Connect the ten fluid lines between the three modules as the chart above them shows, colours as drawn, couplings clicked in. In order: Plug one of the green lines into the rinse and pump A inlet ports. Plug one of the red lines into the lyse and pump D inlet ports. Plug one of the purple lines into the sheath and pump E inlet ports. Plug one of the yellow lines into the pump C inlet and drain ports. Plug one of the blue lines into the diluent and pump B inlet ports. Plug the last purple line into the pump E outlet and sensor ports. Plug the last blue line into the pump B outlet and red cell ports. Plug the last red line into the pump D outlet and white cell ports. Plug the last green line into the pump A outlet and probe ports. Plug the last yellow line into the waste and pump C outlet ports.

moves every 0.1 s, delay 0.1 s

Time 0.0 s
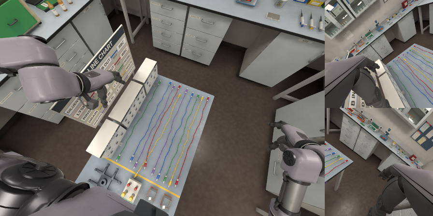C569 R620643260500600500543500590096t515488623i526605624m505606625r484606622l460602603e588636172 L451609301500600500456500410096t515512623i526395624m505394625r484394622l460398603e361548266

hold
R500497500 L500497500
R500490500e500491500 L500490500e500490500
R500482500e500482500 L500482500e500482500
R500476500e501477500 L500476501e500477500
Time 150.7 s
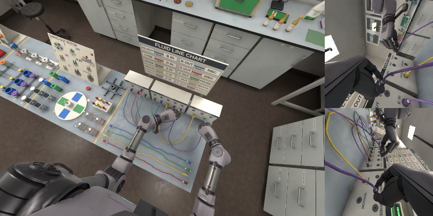C569 R569703288533565568422477559001t513535624i521558625m505545563r488544556l472540551e532655174 L525697309557558558422561516002t514466624i521442626m505455563r488457556l472460551e443654218

R506536509t505522492i498479491 L509514512t504480493i498520491
R508526511500499500500t505525490i498476489 L507509511t504481494i499518492
R506517510500499500500t506527489i498474487 L505506508t504485495i499515494
R504509509t507530486i498471484 L503503506t504486495i499514494
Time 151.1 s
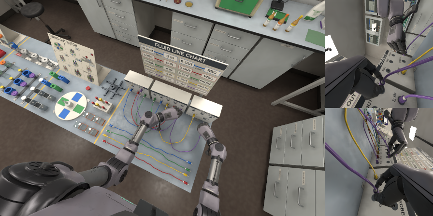C569 R572717293532565569421477557000t511536624i521557625m505545563r488544556l472540551e541655183 L529702314559557557423562517001t513465624i521443626m505455563r488457556l472460551e445654229

R503505507t508526489i498474487 L502502504
R502503506t508518494i499482492r500500499 L501502503
R502502505t508512496i499486494 L502501503
R502502503
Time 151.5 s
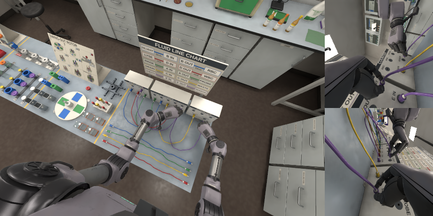C569 R573719295532565569421477557000t511536624i521558625m505545563r488544556l472540551e543654186 L529703316559558557423561517001t513465624i521442626m505455563r488457556l472460551e446654231

R501501502 L501500501
Ri499486495
hold
hold
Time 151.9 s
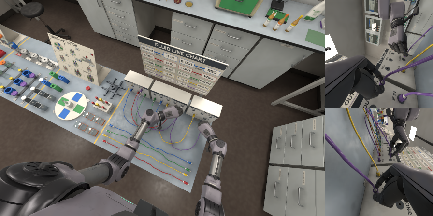C569 R573719296531565569421477557002t514535624i521558626m505545563r488544555l472540551e543654187 L530703316559558557423561517001t513465624i521442626m505455563r488457556l472460551e446654232

hold
R501500503 L501500502498499501500
R503500505 L503500505497498502500
R503500506 L504499506498498501500
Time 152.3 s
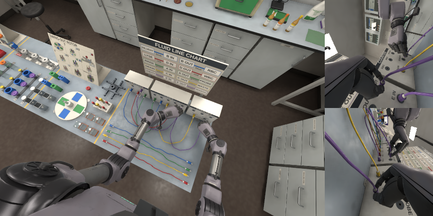C569 R574719297531565569421477557002t515535624i521558626m505545563r488544555l472540551e544654189 L530703317557560557422561515001t513465624i521442626m505455563r488457556l472460551e447654232

R503500505 L503500505
R502500505500501500500 L502500504
R502499504 L502499505
R502499504t502514496i499486494r500500501 L502498504
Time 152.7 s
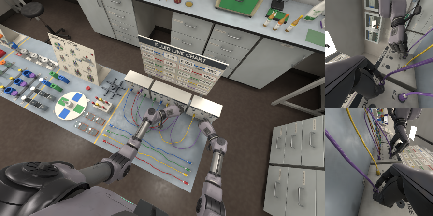C569 R574720298532565569422477558001t515535624i521558626m505545563r488544555l472540551e544654190 L531703319556560557422561514001t514465624i521443626m505455563r488457556l472460551e449654233

Rt503517494i499483492 L502499504t504483494i498517493
R502499504t503520493i498480491 L502499504t504480493i498520491
R502498504t504524491i498478490 L502498504t505477491i498523489
R502498504t505527489i498476488 L502498504t505474489i498525487
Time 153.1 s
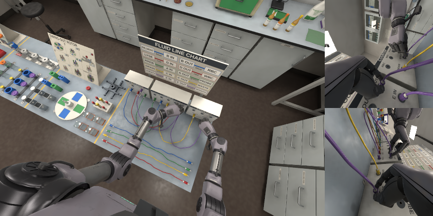C570 R574720299532565569422477558001t513535624i521557625m505545563r488544556l472540551e545653191 L531703319556560556422561514001t514465624i521443625m505455563r488457556l472460551e449653234

Rt506529487i498473486 Lt506471488i498528486
Rt507530487i498472485 Lt506470487i498529485
R502498504
hold
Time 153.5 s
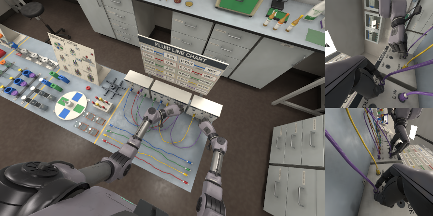C570 R575720299532565569422477558000t512536624i521557625m505545563r488544556l472540551e545653191 L531703319556560556422561514001t513465624i521444625m505455563r488457556l472460551e449653234

hold
R502499505 L502498505
R502499506 L501498506
R502498508 L502498507
